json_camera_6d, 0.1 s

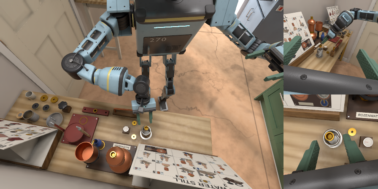R 16 136 761, 8 86 50, -99 13 -7, 48. L 462 -110 593, -96 26 -1, -23 -82 52, 110. Base. Camera 900, -1 -49 -87
{"right": {"position": [0.016, 0.136, 0.761], "rotation": [0.122, 0.492, -0.862, -0.990, 0.127, -0.067], "gripper": 0.048}, "left": {"position": [0.462, -0.110, 0.593], "rotation": [-0.125, -0.506, -0.853, -0.232, -0.821, 0.521], "gripper": 0.110}, "base": [0.000, 0.000, 0.000]}

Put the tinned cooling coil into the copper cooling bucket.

{"right": {"position": [0.021, 0.140, 0.772], "rotation": [0.143, 0.489, -0.860, -0.986, 0.149, -0.079], "gripper": 0.048}, "left": {"position": [0.462, -0.110, 0.592], "rotation": [-0.125, -0.506, -0.853, -0.232, -0.821, 0.521], "gripper": 0.110}, "base": [0.000, 0.000, 0.000]}
